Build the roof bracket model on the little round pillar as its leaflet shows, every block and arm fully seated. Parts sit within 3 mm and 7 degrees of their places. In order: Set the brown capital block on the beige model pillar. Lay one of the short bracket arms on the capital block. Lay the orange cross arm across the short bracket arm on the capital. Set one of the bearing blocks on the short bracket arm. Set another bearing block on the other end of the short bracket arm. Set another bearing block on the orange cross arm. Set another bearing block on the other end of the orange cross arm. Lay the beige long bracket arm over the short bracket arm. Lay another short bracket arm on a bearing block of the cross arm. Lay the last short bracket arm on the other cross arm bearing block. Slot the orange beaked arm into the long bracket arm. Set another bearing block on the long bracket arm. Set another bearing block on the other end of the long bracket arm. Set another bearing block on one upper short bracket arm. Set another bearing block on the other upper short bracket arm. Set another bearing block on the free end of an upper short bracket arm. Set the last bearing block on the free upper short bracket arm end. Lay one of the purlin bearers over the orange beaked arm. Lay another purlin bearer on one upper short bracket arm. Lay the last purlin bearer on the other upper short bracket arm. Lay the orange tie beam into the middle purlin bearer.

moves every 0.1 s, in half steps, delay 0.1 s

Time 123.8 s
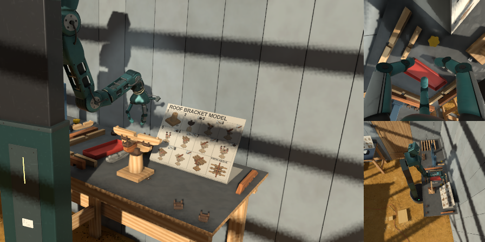C517 R453640676500600499457499410050t500467653i529517652m471517652e407599611

R543580548502508499500
R535578528
R523566513503506500500
R511540501
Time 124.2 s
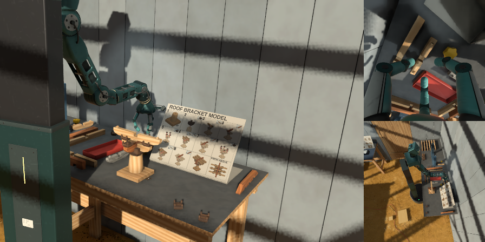C517 R460655687499600498454498411050t500467653i529517652m471517652e413594620

R506516498
hold
hold
hold
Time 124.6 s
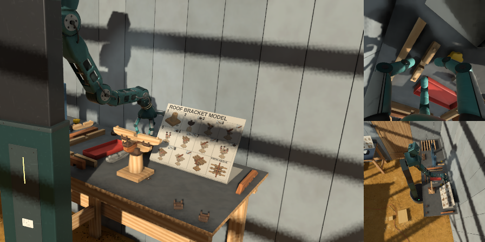C517 R462660688499600499452499412050t500467653i529517652m471517652e414593621

hold
R504514486
R507528474502500499500
R506544472
R504548482
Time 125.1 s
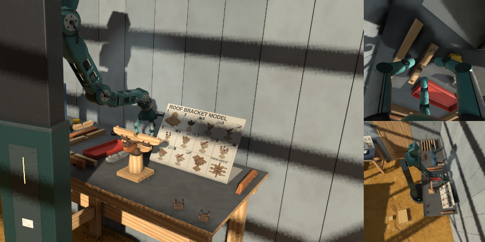C517 R463663685500600500452500412050t500467653i529517652m471517652e414594619

R502546493
R502538499
R501522502
hold
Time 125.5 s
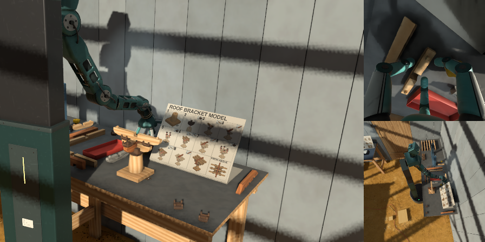C517 R463672683500600500452500412050t500467653i529517652m471517652e415593619

hold
hold
R499500498t500503500i498499501m502499501
Rt500505500i496498501m503498501
